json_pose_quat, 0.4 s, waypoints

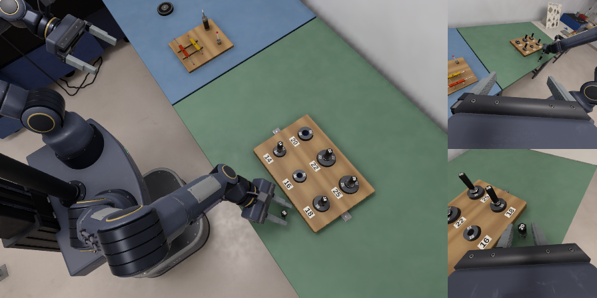R 488 -430 55, 46 -61 -64, -80 -60 0, 38. L 307 153 311, 53 -69 -49, -70 -68 22, 110. Base. Camera 364 -525 925, 10 38 -92, 83 -53 -13
{"right": {"position": [0.488, -0.430, 0.055], "rotation": [0.188, 0.811, -0.405, 0.378], "gripper": 0.038}, "left": {"position": [0.307, 0.153, 0.311], "rotation": [0.279, 0.816, -0.282, 0.420], "gripper": 0.110}, "base": [0.000, 0.000, 0.000]}

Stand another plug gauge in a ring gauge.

{"right": {"position": [0.489, -0.431, 0.051], "gripper": 0.000}}
